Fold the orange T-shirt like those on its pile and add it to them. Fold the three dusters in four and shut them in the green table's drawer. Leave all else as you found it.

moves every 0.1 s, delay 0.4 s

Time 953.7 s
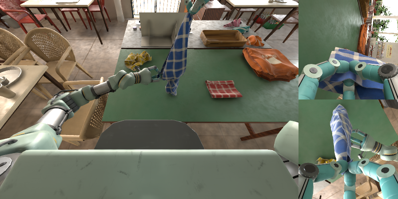C558 R536529355483598505407485466000t500491643i506505641m495506641e591491301 L517610365582531548498418557000t500509643i506498642m493497642e407597303 E500558

R493505509501492500500 L492470476488498511500e495459519
R493506510502492499500 L496471475487497511500
R492507510504492498500 L498474475486496510500
R492507512505492498500 L500475475485496510500
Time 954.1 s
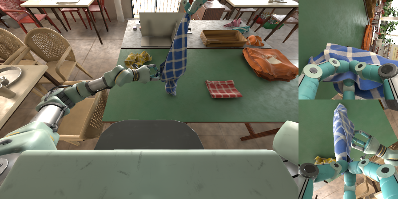C558 R535530357483598504409485461000t500491643i506505641m495506641e589491302 L514604361579540547503422563000t500509643i506498642m493497642e405592305 E500558

R491508512506492498500 L501476475485496510500
R491509513505492498500 L501477474485496510500
R491510513505492498500i476484478 L501478474485496510500
R491511514505492499500 L501478474485495510500
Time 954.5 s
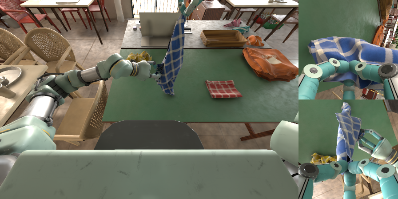C558 R532532361483599505413488453000t500491643i506505641m495506641e586492304 L512596353571556542508433574000t500509643i506498642m493498642e404579311 E500558

R491512515506492499500 L501479474485495510500
R491512515506492498500 L501478473485495510500
R491512514506492498500 L501479473485496510500
R490513513505492498500 L501478473485496510500
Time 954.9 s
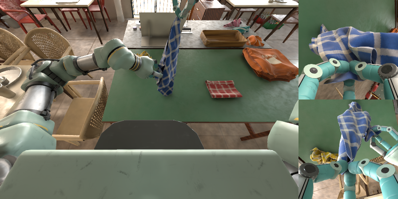C558 R529536365485598509417492445000t500491643i506505641m495506641e583494307 L513589345563570535511448585000t500509643i506498642m493498642e408567317 E500558

R490513513505492498500 L501478473486495510500i473515476
R490513513505491496500 L501477472488494512500
R490513513505491495500 L502477472490493513500
R491514512505491494500 L503477471492492514500
